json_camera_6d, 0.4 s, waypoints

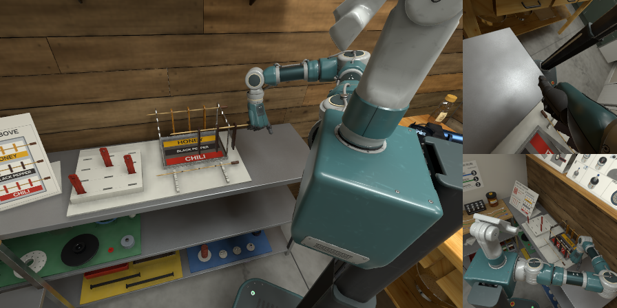R 90 -100 1023, -30 48 82, 48 82 -31, 0, tips 54 100 78, 23 47 56, 5 45 53, -12 42 47, -29 43 47. Base. Camera 760, 7 -74 -67
{"arm": {"position": [0.090, -0.100, 1.023], "rotation": [0.825, -0.303, 0.477, 0.478, 0.823, -0.306], "gripper": 0.000, "thumb": [0.054, 0.100, 0.078], "index": [0.023, 0.047, 0.056], "middle": [0.005, 0.045, 0.053], "ring": [-0.012, 0.042, 0.047], "little": [-0.029, 0.043, 0.047]}, "base": [0.000, 0.000, 0.000]}

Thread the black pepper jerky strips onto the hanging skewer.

{"arm": {"position": [0.047, -0.103, 1.016], "rotation": [0.825, -0.303, 0.477, 0.464, 0.844, -0.268], "gripper": 0.000, "thumb": [0.055, 0.100, 0.078], "index": [0.023, 0.048, 0.055], "middle": [0.005, 0.047, 0.053], "ring": [-0.013, 0.043, 0.047], "little": [-0.029, 0.044, 0.047]}, "base": [0.000, 0.000, 0.000]}
